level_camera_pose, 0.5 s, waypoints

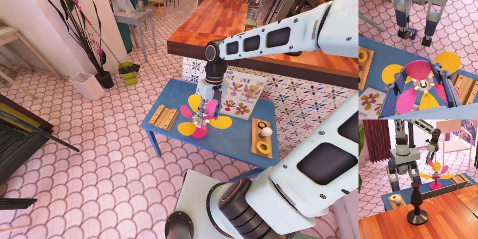R 141 467 332, 5 97 -24, -97 0 -22, 65. Base. Camera 732, 0 83 56, 100 0 0
R535617333505597476403500478065 B500500500

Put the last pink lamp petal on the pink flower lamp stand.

R537628329505596473402499479059
